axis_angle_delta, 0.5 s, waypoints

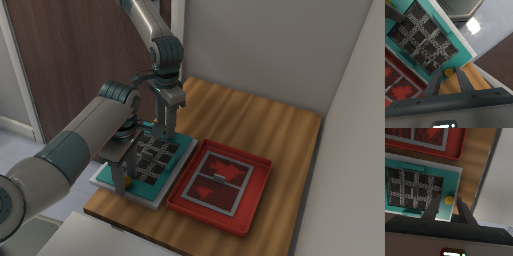R 476 136 795, 0 0 -100, -8 -100 0, 50. L 504 358 795, 0 -1 -100, -77 64 -1, 44. Base. Camera 761 -407 1515, -17 73 -66, 96 27 6

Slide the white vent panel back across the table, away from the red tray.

right position: -0.3 -2.5 5.1; rotation: 0.15 0.25 0.96 0.4; gripper: 6.1
left position: -1.8 -2.6 4.2; rotation: 0.52 -0.10 0.85 8.2; gripper: 4.0
base: 0.0 0.0 0.0
